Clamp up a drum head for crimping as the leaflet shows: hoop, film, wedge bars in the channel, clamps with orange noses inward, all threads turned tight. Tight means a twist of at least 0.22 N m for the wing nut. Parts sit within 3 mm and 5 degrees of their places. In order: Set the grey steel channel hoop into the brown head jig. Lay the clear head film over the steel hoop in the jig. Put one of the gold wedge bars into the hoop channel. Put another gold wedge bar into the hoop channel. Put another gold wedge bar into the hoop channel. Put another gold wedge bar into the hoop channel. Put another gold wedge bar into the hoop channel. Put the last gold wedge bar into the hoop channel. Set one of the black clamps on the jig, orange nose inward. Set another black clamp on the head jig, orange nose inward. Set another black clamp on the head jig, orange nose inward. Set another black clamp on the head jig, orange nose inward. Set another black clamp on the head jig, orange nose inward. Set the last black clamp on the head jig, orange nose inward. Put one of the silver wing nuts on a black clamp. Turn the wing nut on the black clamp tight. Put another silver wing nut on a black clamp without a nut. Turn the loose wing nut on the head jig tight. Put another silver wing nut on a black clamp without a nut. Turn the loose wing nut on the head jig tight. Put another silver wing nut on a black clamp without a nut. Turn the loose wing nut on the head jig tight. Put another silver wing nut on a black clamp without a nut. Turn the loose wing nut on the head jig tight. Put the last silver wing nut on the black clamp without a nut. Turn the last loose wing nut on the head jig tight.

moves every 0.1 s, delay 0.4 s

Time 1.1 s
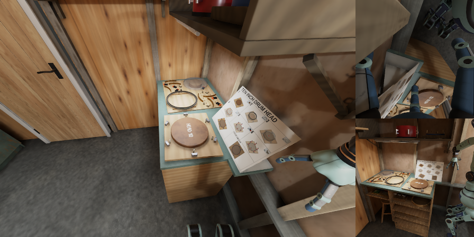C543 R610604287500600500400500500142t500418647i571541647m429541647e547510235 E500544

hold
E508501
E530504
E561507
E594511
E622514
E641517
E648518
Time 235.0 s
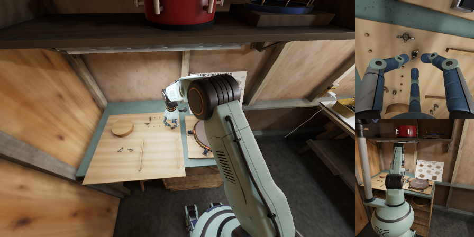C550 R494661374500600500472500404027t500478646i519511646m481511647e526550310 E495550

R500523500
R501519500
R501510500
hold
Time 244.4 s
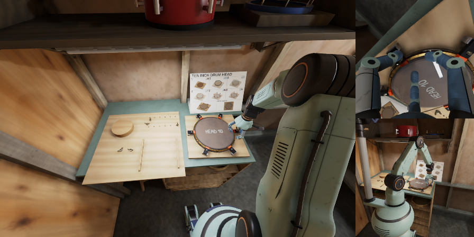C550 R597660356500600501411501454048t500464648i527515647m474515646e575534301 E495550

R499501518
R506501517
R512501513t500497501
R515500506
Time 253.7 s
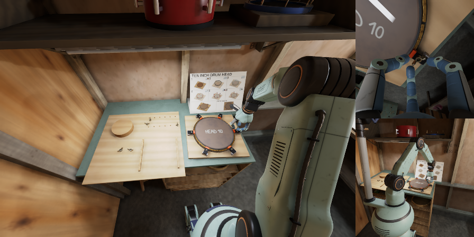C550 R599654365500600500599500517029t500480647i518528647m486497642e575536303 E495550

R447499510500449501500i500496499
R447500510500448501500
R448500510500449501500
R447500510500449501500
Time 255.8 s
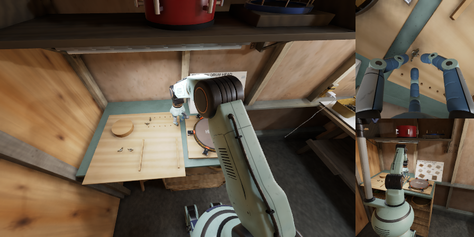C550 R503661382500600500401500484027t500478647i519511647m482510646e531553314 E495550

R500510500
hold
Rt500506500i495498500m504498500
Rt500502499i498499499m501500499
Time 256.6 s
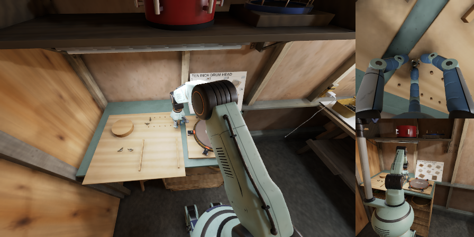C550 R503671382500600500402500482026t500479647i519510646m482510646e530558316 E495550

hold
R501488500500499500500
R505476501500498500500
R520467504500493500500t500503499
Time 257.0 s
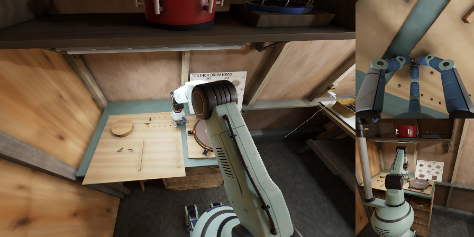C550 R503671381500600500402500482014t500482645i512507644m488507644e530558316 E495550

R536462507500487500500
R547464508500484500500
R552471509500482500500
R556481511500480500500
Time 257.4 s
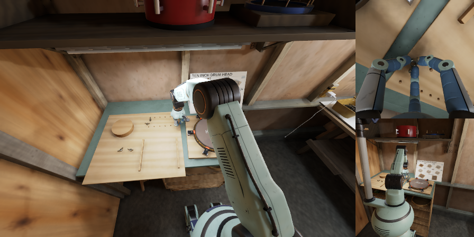C550 R504666382500600500402500481013t500483645i511507644m488507644e531555315 E495550

R559489511500478500500
R561496511500478500500
R562501512500478500500
R561506511500478499500
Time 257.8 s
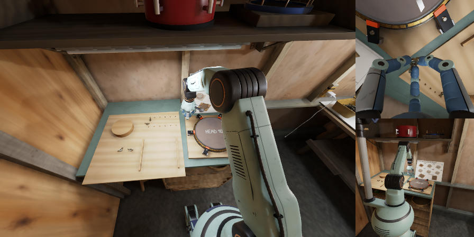C550 R523651385500600500409500459013t500483645i511507644m488507644e541545312 E495550

R561510511500477499500
R558514511500478500500i498499499
R553516510500480500500
R542514508500484499500m503499499
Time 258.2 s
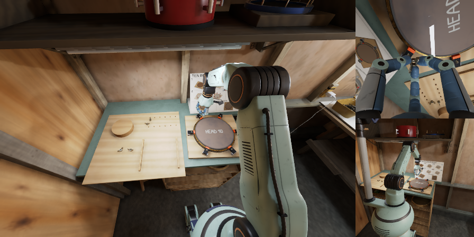C550 R554649391499600500430499428013t500483645i511507644m488507644e557547314 E495550

R527510505501490499500
R513505502501495500500
Rm502498499
hold
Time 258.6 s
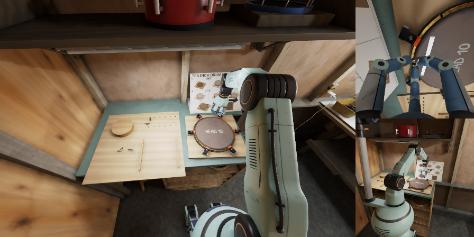C550 R578655395499600499456499410013t500483645i511507644m488507644e568555319 E495550

R500500500500500499500
R500500500
hold
R499501500
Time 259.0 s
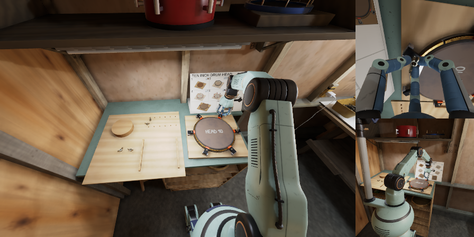C550 R583657396499600500463500407013t500484645i511507644m489507644e570557319 E495550

R498505499m503498499
R497510499
R498510499
R499507500500504500500
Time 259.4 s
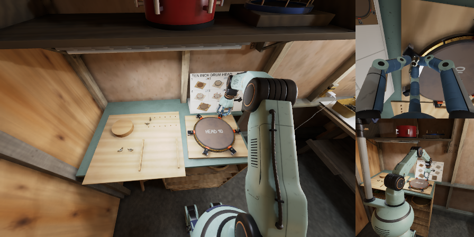C550 R583657396500600500463500407013t500484645i511507644m489507644e569557319 E495550

R499503501500524500500
R499501501500545500500
R499501502500555500500i497499499
R499501503500558500500i496499499m500495499
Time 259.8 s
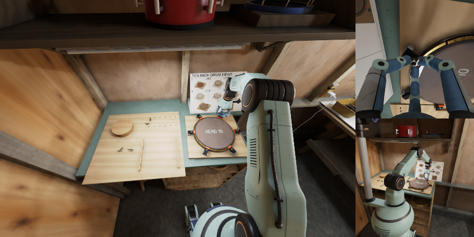C550 R582660396500600500462500408013t500484645i511507644m489507644e569558320 E495550

R500501503500558500500
R501501502500557500500
R501501503500557500500t500503499
R502500503499558500500
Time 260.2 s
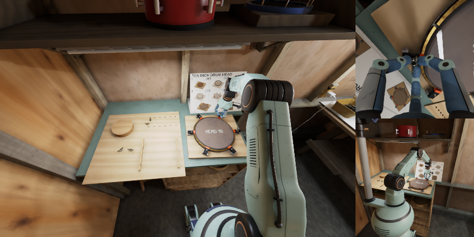C550 R582661397500600500408500462012t500484645i512507644m491509644e569559320 E495550

R502499502499558500500m498495499
R503499502500558499500
R503497501500557499500
R503496501500553500500m497495500
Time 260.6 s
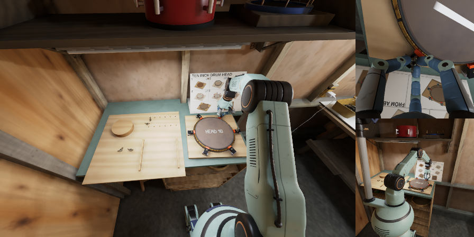C550 R582661397499600500411499546012t500483645i511507644m491508644e570559321 E495550

R502497501500533500500
Rt500506498i499498499m498495500
hold
R502498500500500500500
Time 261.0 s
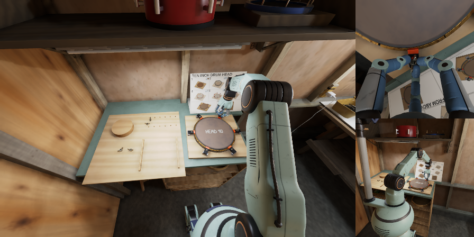C550 R583660397500600500476500597012t500482646i510507644m491508644e570559320 E495550

R501498500t500505498i500499500m499497500
R500496500t500502499i500499500m499499500
R500494500t500499500i501501500m499501500
R500496501t500496500i503502500m497501500
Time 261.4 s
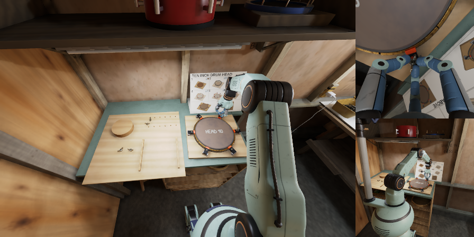C550 R583660398500600500486500599012t500482647i510507644m490507644e570559320 E495550

R500500502t500494500i505503500m495502500
R499501503t500488500i513507501m486507501
R499500504t500491500i513507502m487507502
R497500504i511506502m489505502
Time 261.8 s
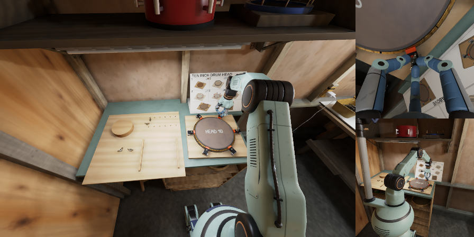C550 R583658398499600500486500599013t500481646i510507644m489508644e570559320 E495550

R495501503
R494500503m497501501
R494500503
Ri501500500
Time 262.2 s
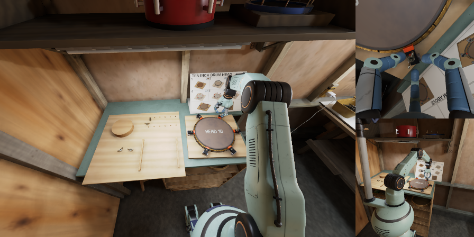C550 R583659399500600500486500599038t500470647i522513645m477514646e570560321 E495550

hold
hold
R490500502500482500500
R480501505500463500500
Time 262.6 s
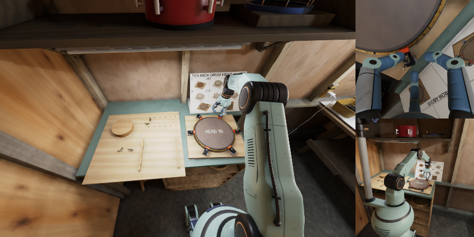C550 R580659400500600500486500599044t500469647i526515646m474515647e568561321 E495550

R482501508500457500500
R489501510500456500500
R497501507500456500500t500504499
R504500505501456500500t500504499
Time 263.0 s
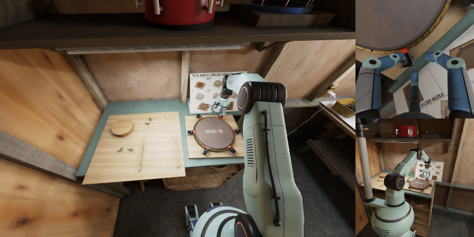C550 R577659401500600500468500595046t500468647i526515646m474515647e567561322 E495550

R510501499501457501500
R513501493500456501500
R513500484500456500500
R512500478500457500500t500496501
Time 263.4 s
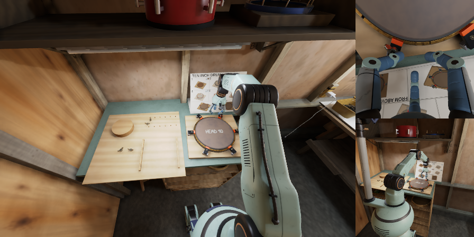C550 R574659404500600500412500548044t500471646i526515646m473515647e565564323 E495550

R509500475500456501500
R506500474500458501500t500496501
R502500476500467500500t500497501
R496500480500477500500
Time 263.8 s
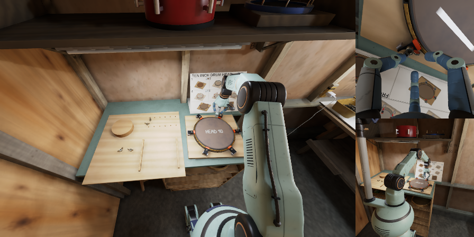C550 R578659399500600500400500492043t500472646i526515646m473515647e567561321 E495550

R489500488499488500500t500501500
R485500496t500503500
R485500504t500505499
R487500509t500506499
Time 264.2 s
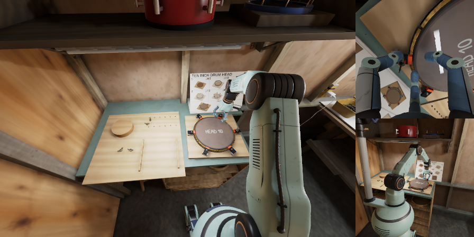C550 R580659389500600501420500440047t500466647i526515646m474515647e568551316 E495550

R489500515
R493501517t500503499
R500501518
R507501516
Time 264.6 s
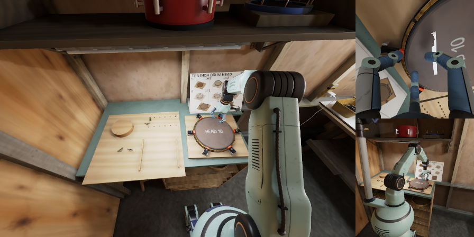C550 R575659388500600499424500435046t500467647i526515646m473515647e565549316 E495550

R512501511t500496501
R515501505t500495501
R516500498t500494501
R514500493t500494501
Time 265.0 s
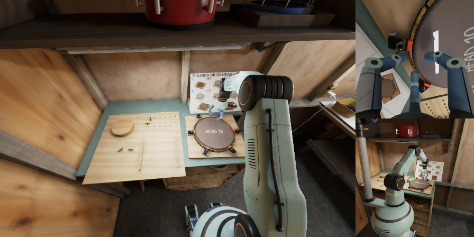C550 R574659395500600500424500435042t500474645i526515646m473515647e565555319 E495550

R510500489
R506500486t500497501
R501500484
R496500484
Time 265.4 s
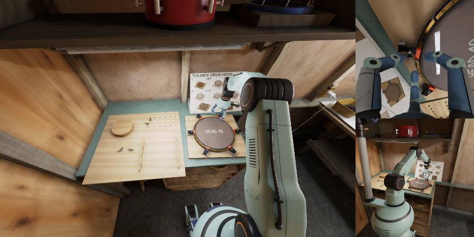C550 R579659395500600500424500435044t500470646i526515646m473515647e567557319 E495550

R490500488t500502500
R486500493t500504500
R484500500t500505499
R485500506500500500500t500506499
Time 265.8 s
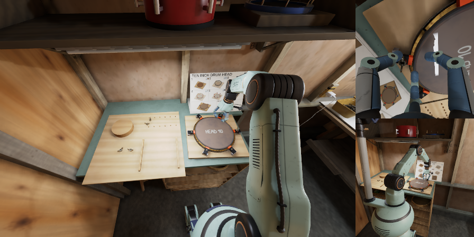C550 R581660389500600500424500435048t500465647i526515646m473515647e568552317 E495550

R488500511t500507498
R491501517t500504499
R497501518
R503501517
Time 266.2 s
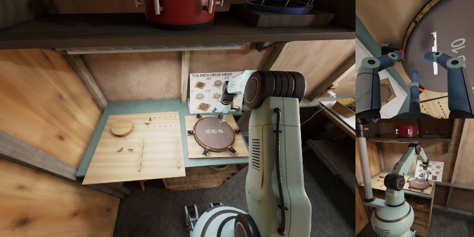C550 R575660387500600500424500435048t500465648i526515646m473515647e566549315 E495550

R510501513t500497501
R514501509t500496501
R515500502t500494502
R515500495
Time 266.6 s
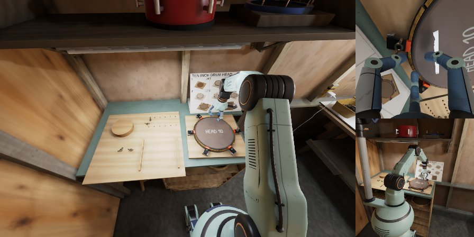C550 R573660393500600500424500435042t500474645i526515646m473515647e564553318 E495550

R512500490t500494501
R508500488
R505500492t500497500
hold
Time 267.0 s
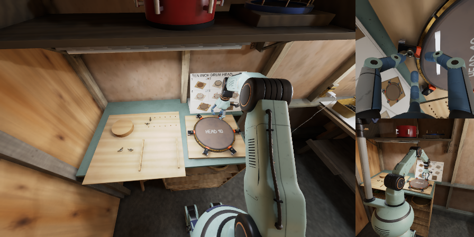C550 R578660395500600500424500435044t500471646i526515646m473515647e567557319 E495550

R500500499t500501500
Rt500502500
Rt500503500
Rt500504499
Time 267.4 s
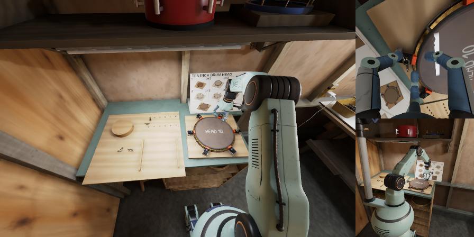C550 R581660392500600500424500435048t500465647i526515646m473515647e569554318 E495550

Rt500505499
hold
R499500497t500505499
R498500491
R496500487t500505499
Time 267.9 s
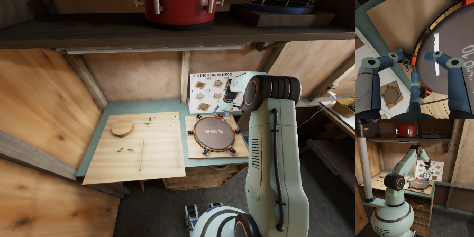C550 R581660392500600500424500435047t500466647i526515646m473515647e569554318 E495550

R491500487
R487500491
R485500498
R485500505t500505498
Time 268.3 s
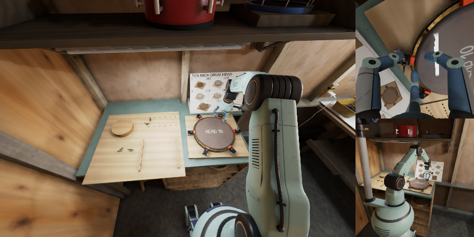C550 R581660390500600500424500435046t500468647i526515646m473515647e568551316 E495550

R487500510
R491500514
R496501517t500501500
R502501517t500498501
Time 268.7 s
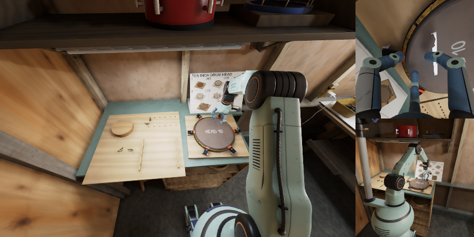C550 R576660387500600500424500435045t500469647i526515646m473515647e566549315 E495550

R508501514t500496502
R513500510t500494502
R516501503t500493502
R514499498t500502502i493496501m505497500
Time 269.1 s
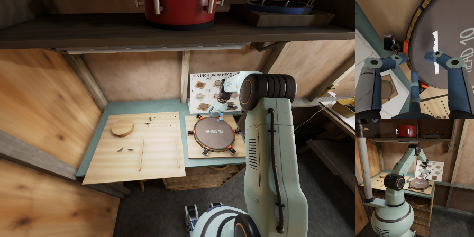C550 R573660393500600500424500435041t500475645i526515646m473515647e565555319 E495550

R508492498t500503501i491495501
R504488500500497500500t500505500i496498500m505497500
R504490501500491500500t500506500i496498500m505497500
R505495501500485500500t500503499i496498499m503498499
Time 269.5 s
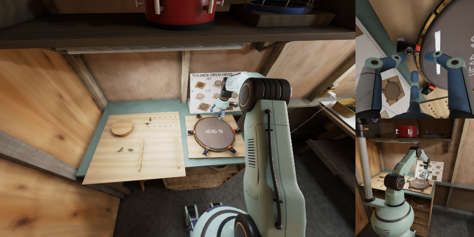C550 R577660396500600500424500435043t500473646i526515646m473515647e567557320 E495550

R506498501500482500500t500510496i486492494m513493494
R506500501500482500500t500501500i499499500m502499500
R505500502500483500500
R504500502500486500500
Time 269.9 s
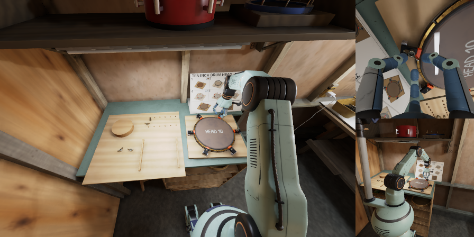C550 R580656396500600500428500430031t500477647i520512647m479512647e568555319 E495550

R502500501500492500500
hold
hold
R495503500
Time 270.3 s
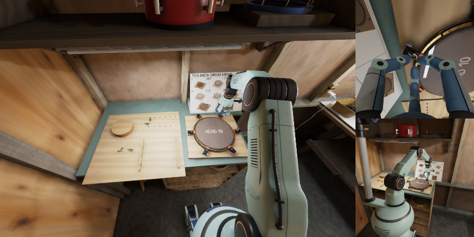C550 R582656396500600500452500412022t500480646i516509646m483509646e569556319 E495550

R491506500500501500500
R493509500500505500500
R498511501500513500500
R501508502500532500500
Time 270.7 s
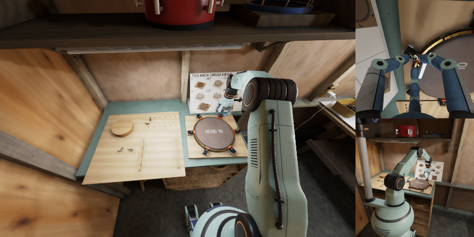C550 R583656396500600500456500410024t500480647i518510647m482510647e569557319 E495550

R502503504500550500500
R502499505500557499500
R503500504500558499500
R504500503500558500500
